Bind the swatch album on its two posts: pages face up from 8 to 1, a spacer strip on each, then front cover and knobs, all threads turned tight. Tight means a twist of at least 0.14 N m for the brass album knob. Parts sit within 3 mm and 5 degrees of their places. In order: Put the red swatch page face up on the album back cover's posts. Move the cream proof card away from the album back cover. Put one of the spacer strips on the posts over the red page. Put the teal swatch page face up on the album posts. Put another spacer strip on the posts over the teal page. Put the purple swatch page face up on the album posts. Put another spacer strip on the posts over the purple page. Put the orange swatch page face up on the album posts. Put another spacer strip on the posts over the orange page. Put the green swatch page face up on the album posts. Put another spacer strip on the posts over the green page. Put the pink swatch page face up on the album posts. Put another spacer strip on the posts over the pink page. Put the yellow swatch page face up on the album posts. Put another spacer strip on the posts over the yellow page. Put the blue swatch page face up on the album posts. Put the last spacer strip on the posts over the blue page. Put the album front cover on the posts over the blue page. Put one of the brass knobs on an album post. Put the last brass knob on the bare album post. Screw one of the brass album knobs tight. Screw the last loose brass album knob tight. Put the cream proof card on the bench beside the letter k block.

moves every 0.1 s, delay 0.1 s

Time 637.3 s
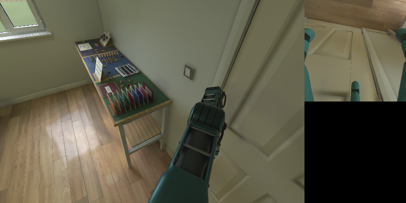C541 R569654354500600500481500598148t500416653i573542653m427542653e537577315 E489542

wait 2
R499501502500499500500
R498503505501498499500
R497506509502497498500
R496506513503496497500
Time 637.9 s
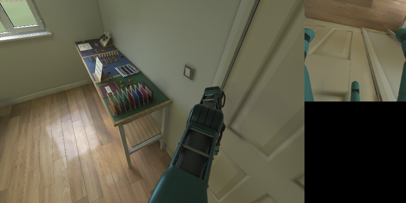C541 R569655355500600500479500598148t500416653i573542653m427542653e536578316 E489542

R494508515504494497500
R492509519505493496500e489516502
R491511521505492496500e485525500
R488512522506490495500e484530501
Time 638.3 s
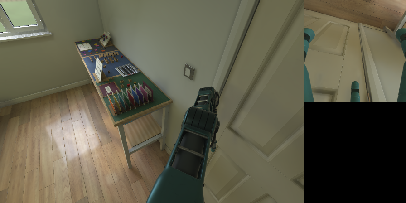C541 R567658361505600506472495596148t500416653i573542653m427542653e532584316 E489542

R486512523507489494500
R482511524508489494500
R480512522508489494500
R478509522508488493500
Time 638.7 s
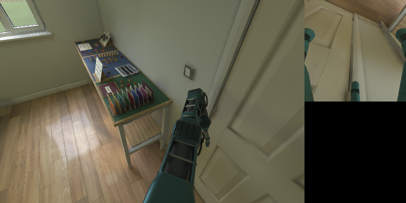C541 R561663370510598516457490590148t500416653i573542653m427542653e525597315 E489542

R474509519508487493500
R472507517509486493500
R470505514510486492500
R469502510510487492500
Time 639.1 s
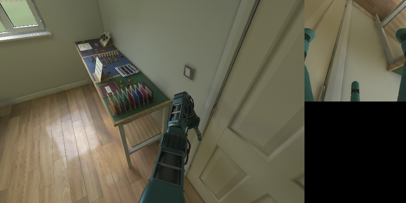C541 R551666379515594530440485578148t500416653i573542653m427542653e515610311 E489542

R468501506510487493500
R469500501510488493500
R470499497511490493500
R470498493511490494500
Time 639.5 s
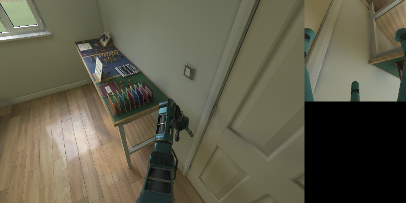C541 R538667382518587547425482563148t500416653i573542653m427542653e505625302 E489542

R471496490512490495500
R473494487512492496500
R476492484511493496500
R479491482511493497500
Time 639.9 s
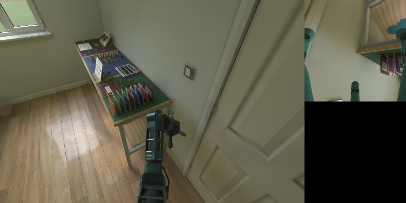C541 R526665379517576563415479549148t500416653i573542653m427542653e499638288 E489542

R480491481511494498500
R482490481510495498500
R485489482508495498500
R487489483507495498500
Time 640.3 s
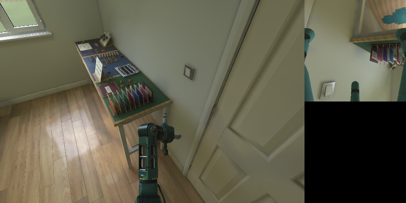C541 R517661371514565575411475538148t500416653i573542653m427542653e496645274 E489542

R490490484507496499500
R492492486506497499500
R493493489504498499500
R495494493503498500500
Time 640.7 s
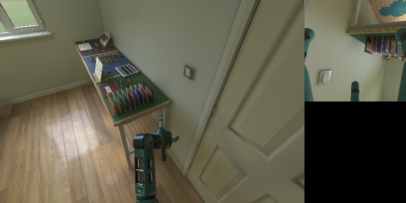C541 R512656365511557581408474530148t500416653i573542653m427542653e495649264 E489542

R497497496502499500500
R499499498
hold
hold
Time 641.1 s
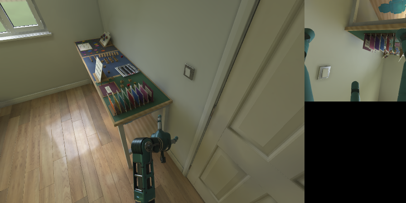C541 R511655362510554583408474528148t500416653i573542653m427542653e495650261 E489542

hold
E495501
E474506
E441515
E407523
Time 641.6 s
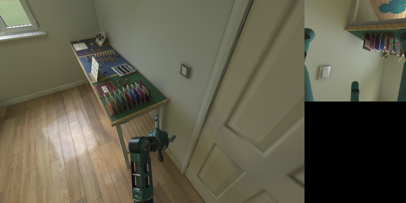C542 R504654363506555584406474523148t500416653i573542653m427542653e493649261 E486542

E384529
E379530
E393526
E425519
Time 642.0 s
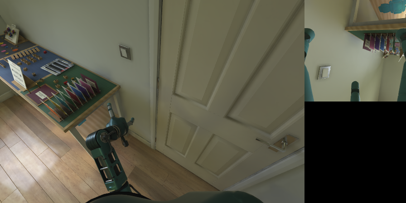C549 R444652352468555577406474479148t500416653i573542653m427542653e479647256 E460549

hold
hold
hold
hold
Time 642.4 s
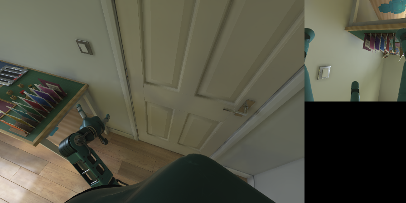C551 R421651340453555570412474461148t500416653i573542653m427542653e474646253 E449552

hold
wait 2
B502500503
B508500510
B516500520
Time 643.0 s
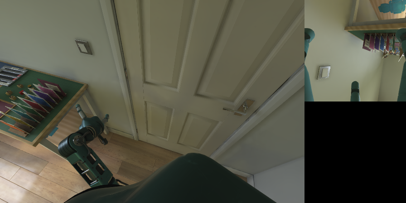C551 R420651340453554569412474461148t500416653i573542653m427542653e474646253 E448552

B524501531
R496502502 B531501541
R496502501 B539502550
B545502557
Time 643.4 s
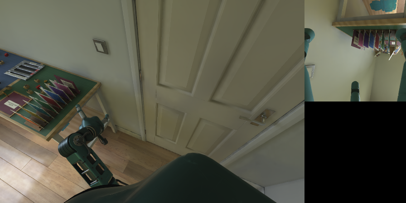C551 R420651340453554569412473461148t500416653i573542653m427542653e476646252 E448552

B551503565
B555504570
R498500499500499500500 B559504576
B562505578
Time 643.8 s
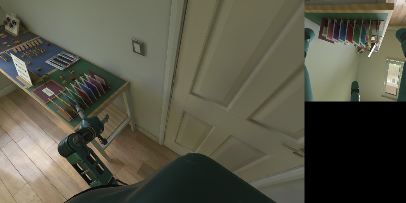C552 R420651339453555569412473461148t500416653i573542653m427542653e476646251 E448552

B564505581
B566505583
B565505581
B563505580
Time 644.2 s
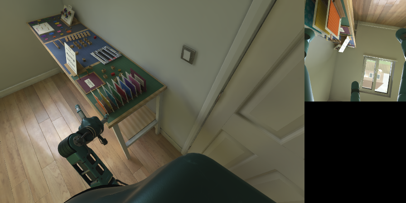C552 R420651339452555569412473460148t500416653i573542653m427542653e477646251 E448552

B561505578
B558504573
B554504568
B549504562
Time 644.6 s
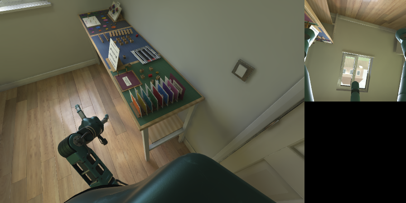C552 R420651339452555569412474460148t500416653i573542653m427542653e477646251 E448552

B543503554
R502499499 B537502545
B530502536
B522502528
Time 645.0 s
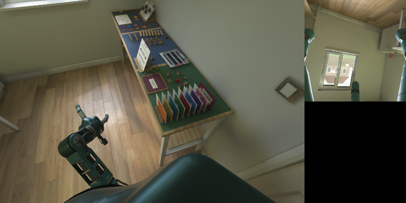C552 R420651339453555569412474460148t500416653i573542653m427542653e476646251 E448552

R502499499 B514501517
R503499500500501500500
B506501499
B512501491
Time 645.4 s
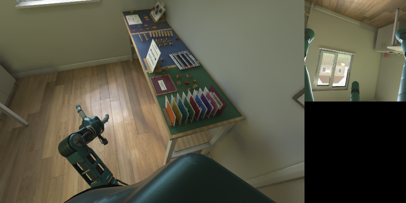C552 R421651339453555569412474461148t500416653i573542653m427542653e475646252 E448552

B523501481
B533500469
R496503504 B543499458
B551498450
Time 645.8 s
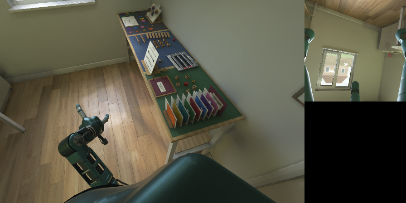C551 R420650340453554570412474461148t500416653i573542653m427542653e475646252 E448552

B558497444
R501500501 B564496440
R501500501 B568496437
B570495436
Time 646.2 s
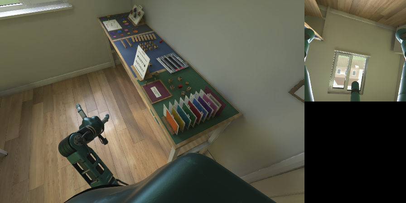C551 R420650340453555569412474461148t500416653i573542653m427542653e476646250 E448552

B571495435
B571495436
B569495440
B566495443
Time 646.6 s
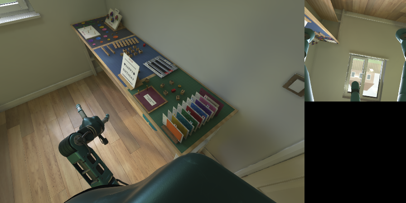C551 R421651340453555569412474461148t500416653i573542653m427542653e477646250 E448552

B561495448
B555496455
B548497463
R501499499 B539497471
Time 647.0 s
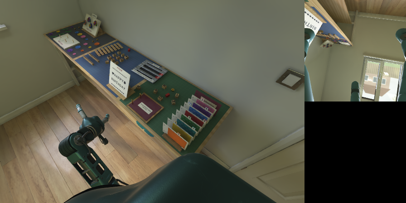C552 R421651340453555569412474461148t500416653i573542653m427542653e476646250 E448552

B529498477
B519498487
R501498497 B509498496
hold
